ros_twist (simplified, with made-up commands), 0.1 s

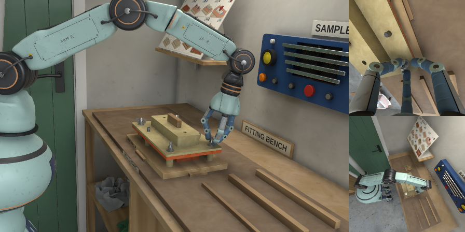R 539 -224 108, -20 9 -98, 56 -81 -18, 22, tips 0 -18 147, 15 9 147, -18 10 147. Base. Camera -25 -1071 475, 43 86 -29, 90 -43 6

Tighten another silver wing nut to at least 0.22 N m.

twist: {linear: {x: -0.028, y: 0.008, z: 0.082}, angular: {x: 0.17, y: -0.11, z: 0.81}}
gripper: {position: 0.018}
thumb: {thumb_x: 0.000, thumb_y: 0.000, thumb_z: 0.000}
index: {index_x: 0.000, index_y: 0.000, index_z: 0.000}
middle: {middle_x: 0.000, middle_y: 0.000, middle_z: 0.000}
cmd_vel: {linear: {x: 0.000, y: 0.000}, angular: {z: 0.00}}
